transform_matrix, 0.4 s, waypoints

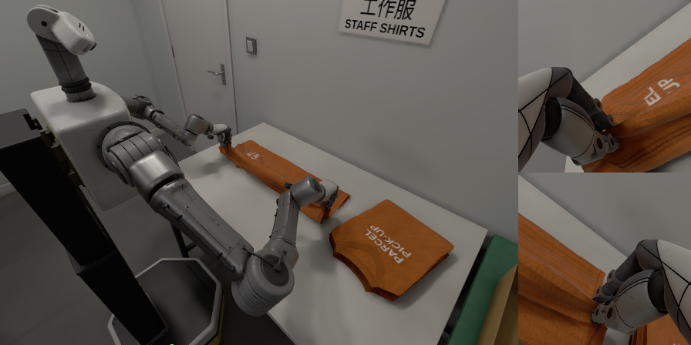R 599 -447 86, 25 0 -97, 97 0 25, 0, tips 17 40 135, 24 54 135, 7 55 137, -11 51 132. L 600 147 85, 24 0 -97, -97 -1 -24, 0, tips 16 -38 135, 25 -54 136, 4 -55 136, -11 -51 132. Base. Camera -52 -774 792, 53 57 -63, 72 -70 -2
right matrix: -0.002 0.969 0.246 0.599 1.000 0.002 0.000 -0.447 -0.001 0.246 -0.969 0.086; gripper: 0.000; thumb: 0.017 0.040 0.135; index: 0.024 0.054 0.135; middle: 0.007 0.055 0.137; ring: -0.011 0.051 0.132
left matrix: 0.005 -0.970 0.241 0.600 -1.000 -0.005 0.000 0.147 0.001 -0.241 -0.970 0.085; gripper: 0.000; thumb: 0.016 -0.038 0.135; index: 0.025 -0.054 0.136; middle: 0.004 -0.055 0.136; ring: -0.011 -0.051 0.132
base: 0.000 0.000 0.000

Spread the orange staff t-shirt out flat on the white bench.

right matrix: -0.002 0.956 0.293 0.573 1.000 0.002 -0.001 -0.448 -0.002 0.293 -0.956 0.065; thumb: 0.023 0.082 0.113; index: 0.019 0.032 0.124; middle: 0.005 0.040 0.129; ring: -0.011 0.052 0.131
left matrix: -0.003 -0.958 0.287 0.575 -1.000 0.005 0.005 0.146 -0.006 -0.287 -0.958 0.063; thumb: 0.022 -0.081 0.113; index: 0.019 -0.030 0.124; middle: 0.006 -0.041 0.128
